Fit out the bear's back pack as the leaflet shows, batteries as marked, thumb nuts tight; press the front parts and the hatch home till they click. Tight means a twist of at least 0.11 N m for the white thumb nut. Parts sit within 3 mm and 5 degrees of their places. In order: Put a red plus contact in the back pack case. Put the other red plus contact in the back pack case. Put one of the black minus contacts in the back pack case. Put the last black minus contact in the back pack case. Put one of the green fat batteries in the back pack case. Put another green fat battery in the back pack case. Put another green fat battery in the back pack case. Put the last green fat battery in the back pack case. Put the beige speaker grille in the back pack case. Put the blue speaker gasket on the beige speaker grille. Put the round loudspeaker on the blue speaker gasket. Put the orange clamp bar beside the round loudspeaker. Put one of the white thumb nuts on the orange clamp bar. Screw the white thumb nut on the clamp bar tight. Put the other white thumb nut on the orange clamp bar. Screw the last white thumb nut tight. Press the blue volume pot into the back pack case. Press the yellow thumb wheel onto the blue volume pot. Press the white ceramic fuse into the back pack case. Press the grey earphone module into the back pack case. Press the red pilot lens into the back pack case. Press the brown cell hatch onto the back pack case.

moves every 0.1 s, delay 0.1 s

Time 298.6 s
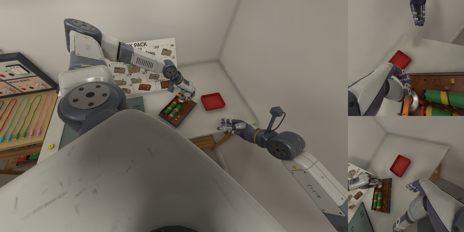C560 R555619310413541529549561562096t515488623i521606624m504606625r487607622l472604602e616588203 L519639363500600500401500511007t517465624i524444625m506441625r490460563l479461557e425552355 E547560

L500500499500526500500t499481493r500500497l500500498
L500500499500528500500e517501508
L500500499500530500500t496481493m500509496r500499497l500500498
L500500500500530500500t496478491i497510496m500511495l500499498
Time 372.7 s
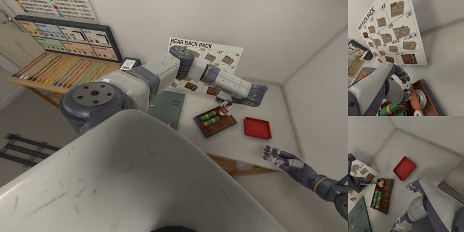C560 R595618278426541553566560546096t515488623i521606624m504606625r487607622l472604602e614569159 L571637352500600499544499410024t515473624i524434625m507433625r490460566l479461559e505570352 E547560

L500500500
hold
L500500501
hold
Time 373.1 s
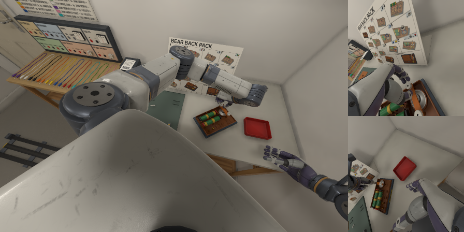C560 R595618278426541553566560546096t515488623i521606624m504606625r487607622l472604602e614569159 L571637352500600499544499410024t515473624i524434625m507433625r490460566l479461559e505570352 E547560

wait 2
L500502500t500496500i500505500m500505500
L500504500
L500503500501501500500t500496500i500505500m500505500
Lt500497500i500505500m500505500
